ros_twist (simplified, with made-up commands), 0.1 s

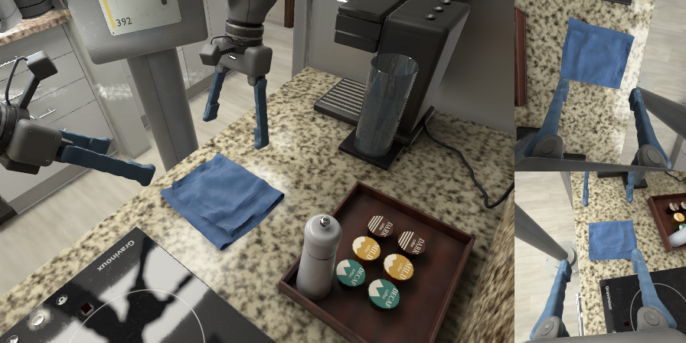R 545 -133 164, -19 64 -75, 89 43 14, 123. L 501 77 123, 11 -23 -97, -90 -44 0, 123. Camera 987 -74 521, -65 26 -72, 41 91 -4

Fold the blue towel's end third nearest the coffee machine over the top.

finished: true
